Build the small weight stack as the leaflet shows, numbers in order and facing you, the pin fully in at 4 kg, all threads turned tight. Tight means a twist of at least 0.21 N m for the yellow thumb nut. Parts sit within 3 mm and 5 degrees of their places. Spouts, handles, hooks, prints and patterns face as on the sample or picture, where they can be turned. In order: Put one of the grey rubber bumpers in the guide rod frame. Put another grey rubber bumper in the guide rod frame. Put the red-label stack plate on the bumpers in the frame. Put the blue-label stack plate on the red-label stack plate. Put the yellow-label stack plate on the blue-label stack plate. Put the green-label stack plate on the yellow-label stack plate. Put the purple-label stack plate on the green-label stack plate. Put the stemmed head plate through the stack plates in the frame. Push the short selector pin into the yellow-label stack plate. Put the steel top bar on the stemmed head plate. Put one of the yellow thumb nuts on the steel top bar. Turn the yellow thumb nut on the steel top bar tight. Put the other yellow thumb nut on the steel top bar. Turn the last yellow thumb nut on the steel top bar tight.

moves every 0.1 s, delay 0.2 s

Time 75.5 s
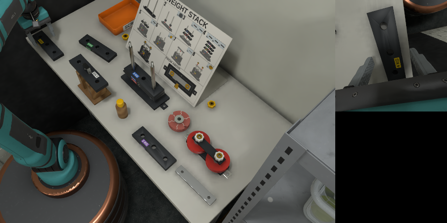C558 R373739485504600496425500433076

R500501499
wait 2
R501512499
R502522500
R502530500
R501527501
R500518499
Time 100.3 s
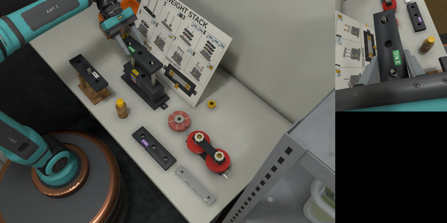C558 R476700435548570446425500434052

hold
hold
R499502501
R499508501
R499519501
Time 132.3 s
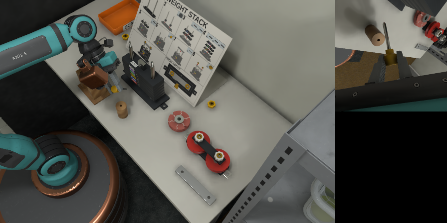C558 R460716402541584465588453492024

R499520511538516495500
R500521511538516498500
R501522512538516500500
R502523512537516503500
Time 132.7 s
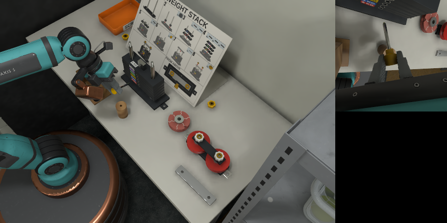C558 R459723406543590496580460456024

R503523511536516504500
R504521510532514506500
R503518508526511506500
R503511505516506504500
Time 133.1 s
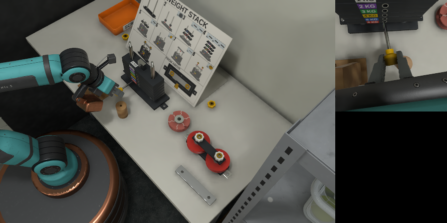C558 R460730410542587526570487430024

R501506502508503502500
R501502500
hold
hold
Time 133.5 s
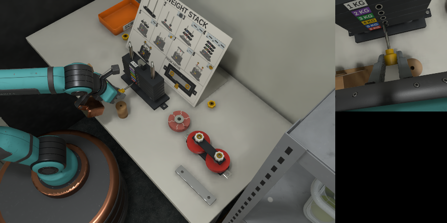C558 R460733412540584536566500425024

hold
hold
hold
R501502499
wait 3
R502501502
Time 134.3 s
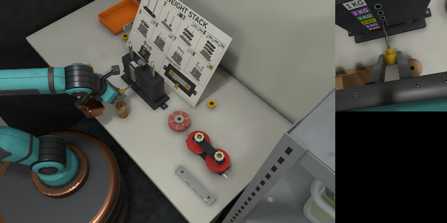C558 R461733411540584536566500425024

R504501504
R507502505
R508502506500499500500
R510501508
R512500510
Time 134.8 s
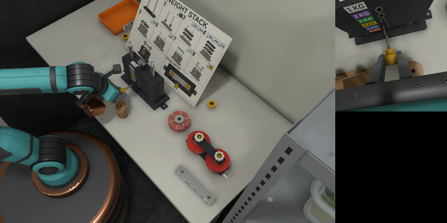C558 R462733413540584536566500425024

R514500511
R516501513
R517502514
R517502514
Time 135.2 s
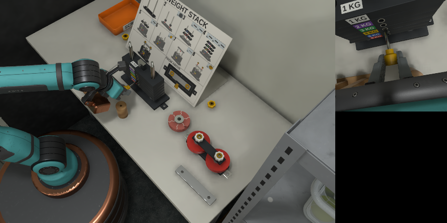C558 R466733417540584536567500426024

R515501513
R513501511
R511501509
R509502507
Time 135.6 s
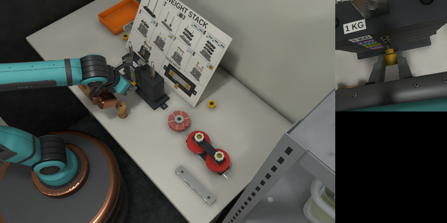C558 R471733421540584536567500426024

R506501505
hold
hold
R502501501501500499522
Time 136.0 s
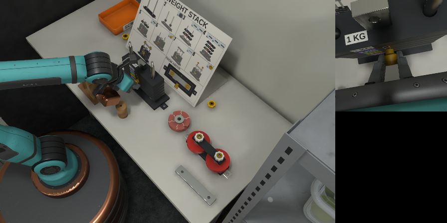C558 R473733423540585536567500426024

hold
hold
hold
R500501499500500500500
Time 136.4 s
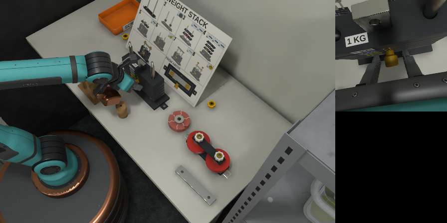C558 R474733423540584536567500426046

hold
hold
R495491496
R491480492500500500508
R491463491
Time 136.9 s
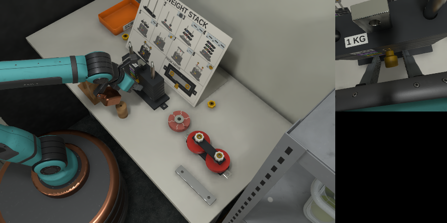C558 R474733423540584536567500426046

R495454493498498500500
R501454491494491499500
R507461485488484499500
R517475470485477498500
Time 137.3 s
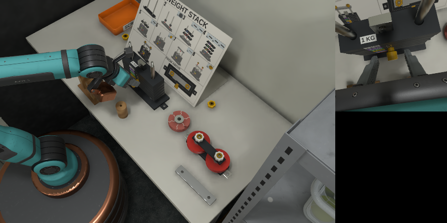C558 R471719420539585535569498427054

R527489456483475499500
R533502446484475499500
R535511442485476500500
R535516441486477500500
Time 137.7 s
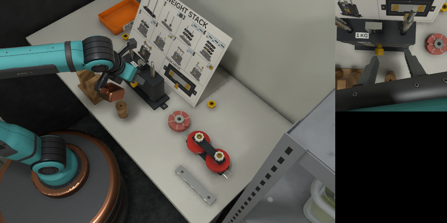C558 R478712408532590529586486450054

R535519441487477500500
R535519441487477500500
R534520440487476501500
R534519440487476502500
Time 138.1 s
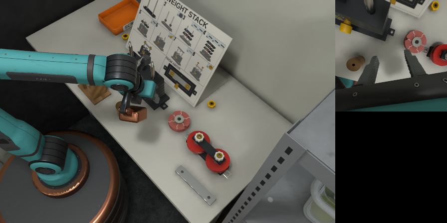C558 R490717389525594523596480478054

R534519441488476502500
R535519441489476502500
R534519441489475503500
R534519441490475503500
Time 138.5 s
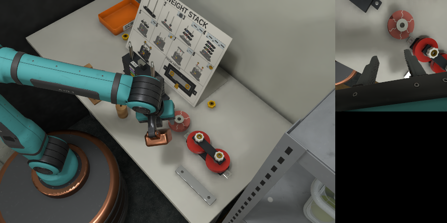C558 R502723370517597516598481509054

R534519442490475504500
R534518442491475504500
R533518442491475504500
R532518444492475504500
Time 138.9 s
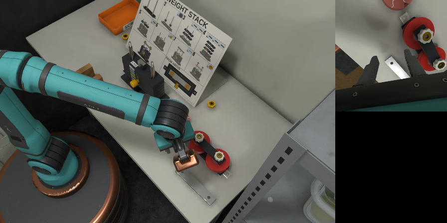C558 R514729350509599509591488539054

R529518448493476505500
R521520461494480504500
R513520475495485503500
R504515489497491502500
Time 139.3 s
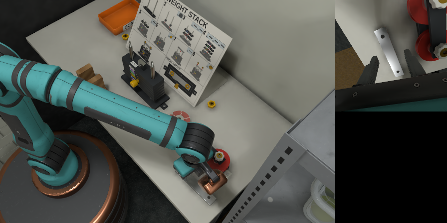C558 R525735333501600503577497563054

hold
hold
R499501500
hold
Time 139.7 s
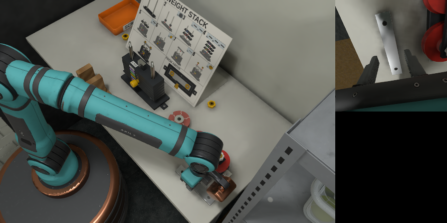C558 R526739330499600500572500569054

hold
hold
R498500500
R498499500
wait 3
R499512500
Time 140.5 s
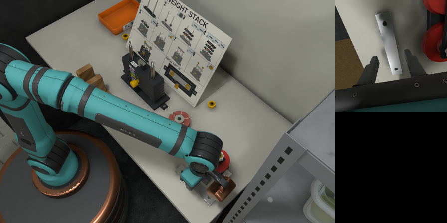C558 R526739330499600500572500569054

R499522501
R499529501
R498527501
R498518500500500499500
hold
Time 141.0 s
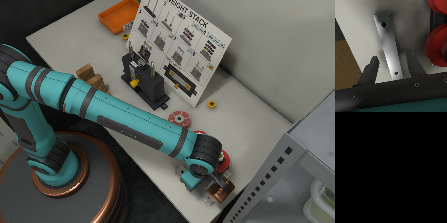C558 R526745330499600500572500569054

hold
R499500500500500500461
hold
hold
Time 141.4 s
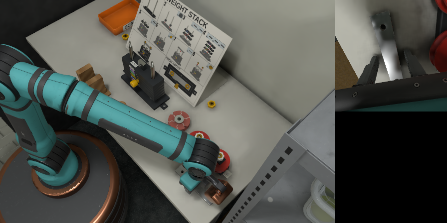C558 R525749330500600500572500569054

hold
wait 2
R499490499
R499478500500497500500
R498465502500490500500
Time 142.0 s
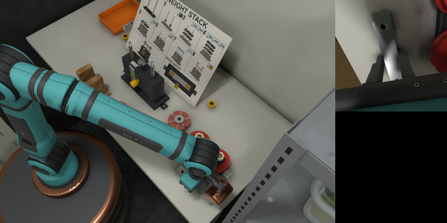C558 R526749331500600500572500569030

R495458507500480500500
R491454517500471500500
R486454528500464500500
R481457540500461499500
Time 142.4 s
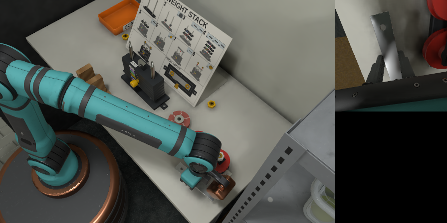C558 R525738332500600500562500579030

R477462548500460500500
R474465553501460500500
R473467555501460500500
R473467555501460500500
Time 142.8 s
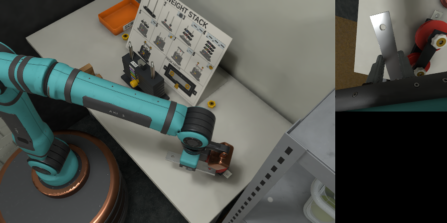C558 R519724345500600499521501598030

R474467556501460500500
R474467556500460500500
R474467556501460500500
R473467555501460500500
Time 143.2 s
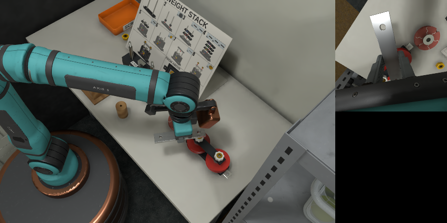C558 R510713364500600499474501597030

R473466555501460501500
R474467555500460500500
R474467556500460500500
R474467556501460500500
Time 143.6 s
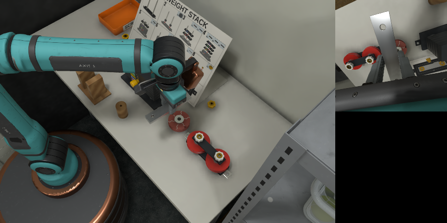C558 R502701383500600499433501574030

R474467556501461501500
R473467555501461501500
R474467555501460501500
R475472553501460500500
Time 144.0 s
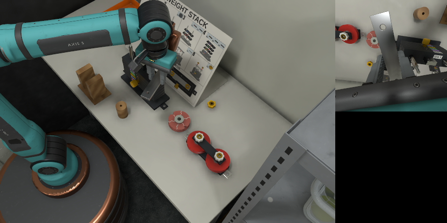C558 R493690402500600499407501536030

R477478550501459500500
R480492543500460500500
R483504536500460500500
R487521526500461501500
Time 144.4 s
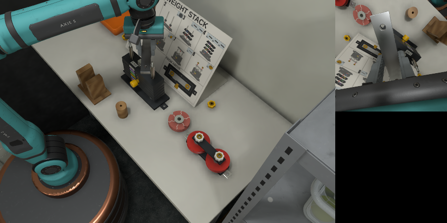C558 R485681419500600500401500489030

R491531519501462501500
R494533510501469501500
R497528505501477500500
R498518501500487500500
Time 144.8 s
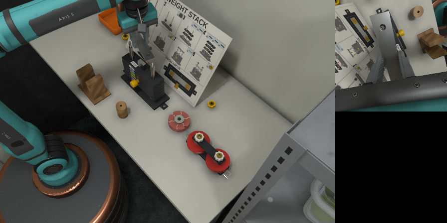C558 R481688428500600500416500446030

hold
R499502500
hold
hold
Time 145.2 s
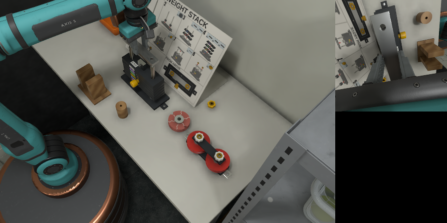C558 R481694429500600500426500433030

R499503499
R499507499
R499511499
R499513500
R499515500
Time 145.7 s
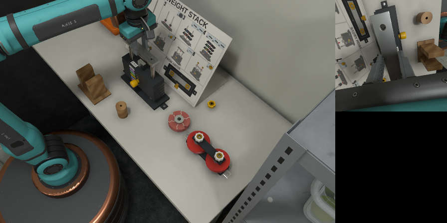C558 R480696429500600500425500433030

R499514500
R499510499
hold
hold
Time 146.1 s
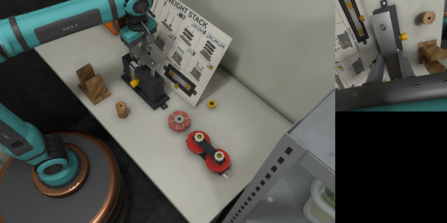C558 R481700429500600500425500433030

hold
R499501499500501500521
hold
hold
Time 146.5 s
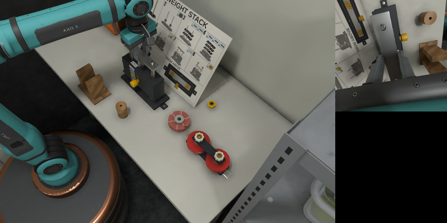C558 R481701429500600500425500433036

R499501500
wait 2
R499489499
R498477501500499500500
R496463508500498500500
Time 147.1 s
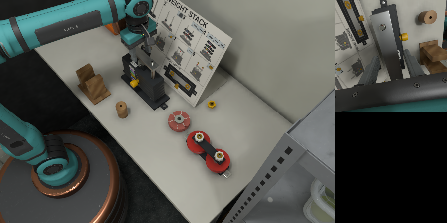C558 R481701429500600500425500434051

R492459520500497500500
R487469536500496500500
R482484550501496500500
R478499558501496500500
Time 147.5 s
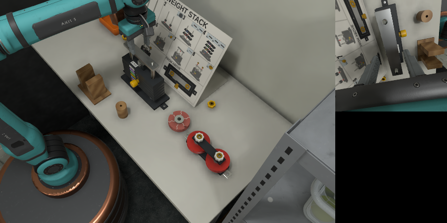C558 R479690433500600500426500432051

R477506562501496500500
R477509562500496500500
R477510563500496500500
R478510563501496500500
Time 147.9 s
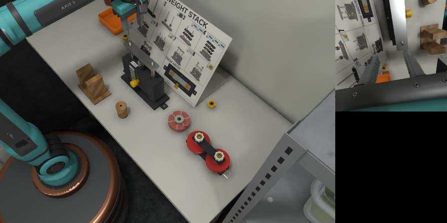C558 R473688452500600500430500429051

R478511563501496500500
R478513562501496500500
R478518560501496500500
R480528555501496500500
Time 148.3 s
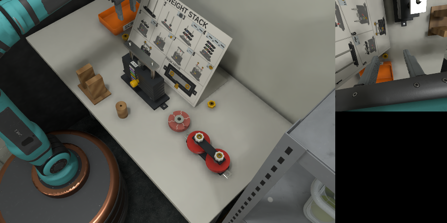C558 R465691473501600499433500426051

R482539548501496500500
R486551537501496501500
R490559526501496501500
R495564514501496501500
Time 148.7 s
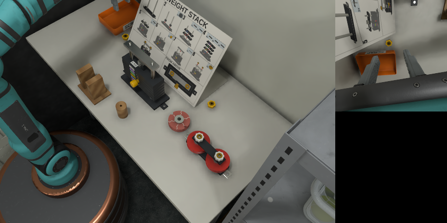C558 R459700492501600500437500423051

R497565506500496500500
R499564501500496500500
R499559500500496500500
R500547499
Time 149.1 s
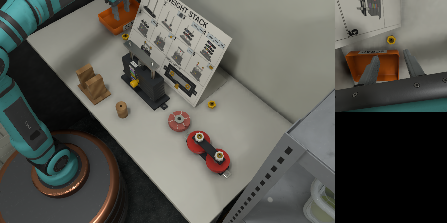C558 R457721497500600500440500420051

R499534499
R499519499
hold
hold
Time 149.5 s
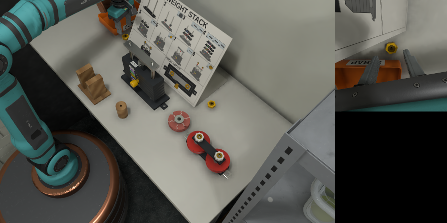C558 R457737497500600500443499418051

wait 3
R500500499
hold
hold
R500511499
R499522499
R499530499
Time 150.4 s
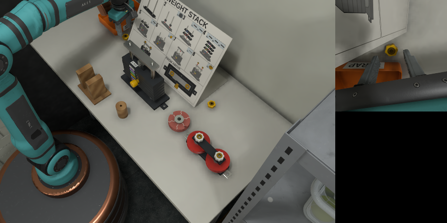C558 R457738497500600500443500418051

R499528499
R499518499
R500509499
hold
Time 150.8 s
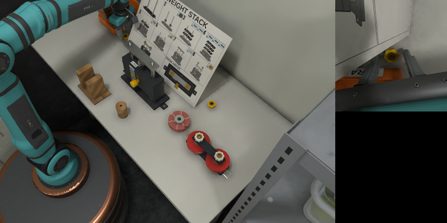C558 R457747497500600500443500418051

R500501499500500500462
hold
hold
hold
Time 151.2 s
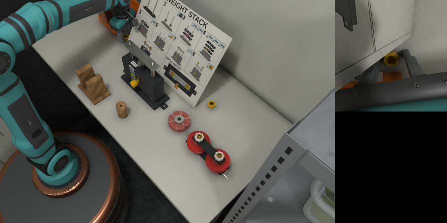C558 R457748497500600500443500418040

hold
hold
R499488499
R499474499501499499500
R499454499501498499500
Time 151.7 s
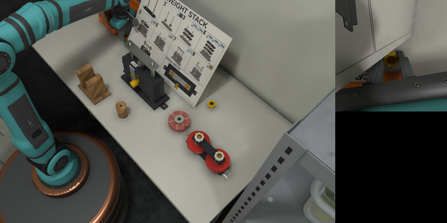C558 R457748497500600500443499418030

R500441497500497500500
R501434491500496500500
R503433483500496500500
R506438472500495500500
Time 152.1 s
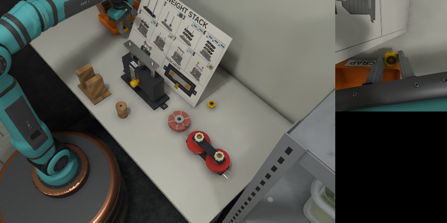C558 R457730496500600500445500416030

R508443461500495500500
R511453450499495500500
R512461443499496500500
R514468438499496500500
